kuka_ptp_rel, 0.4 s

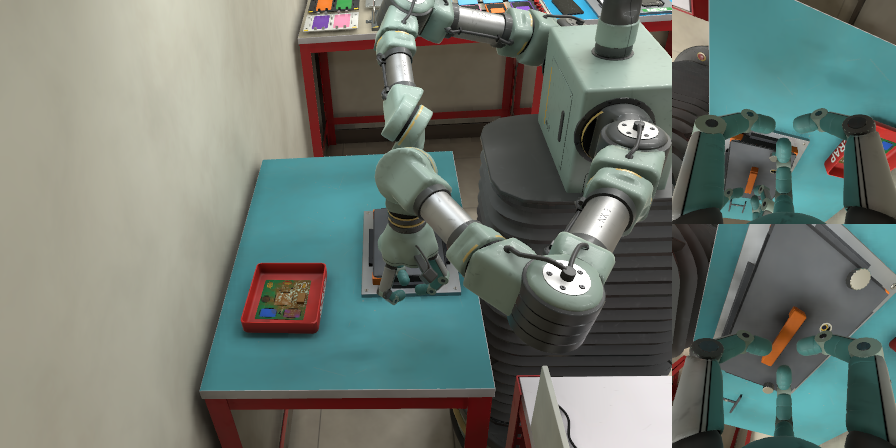R joints 112 -6 -110 98 -93 79 -108, 387 107 60, 0 -2 -100, 100 2 0, 31, tips 0 -23 133, 21 12 132, -21 12 133. L joints 92 65 -82 124 -125 120 67, 392 317 91, 0 0 -100, 66 75 0, 22, tips 0 20 132, 16 -10 133, -16 -10 133. Torso joints 254. Base. Camera 403 1055 825, 10 -78 -62, -99 -6 -9

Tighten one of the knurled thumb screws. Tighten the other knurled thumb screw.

R: PTP_REL {A1 1.67, A2 9.71, A3 -2.02, A4 5.66, A5 -0.26, A6 -0.79, A7 -37.48}
R: GRIP(24.5)
R: SET_thumb({thumb_x 0.0, thumb_y 0.7, thumb_z 0.1})
R: SET_index({index_x -3.3, index_y -1.9, index_z -1.0})
R: SET_middle({middle_x 3.5, middle_y -2.1, middle_z -1.0})
L: PTP_REL {A1 -6.75, A2 -12.21, A3 7.15, A4 -1.42, A5 -6.70, A6 6.46, A7 48.60}
L: GRIP(22.9)
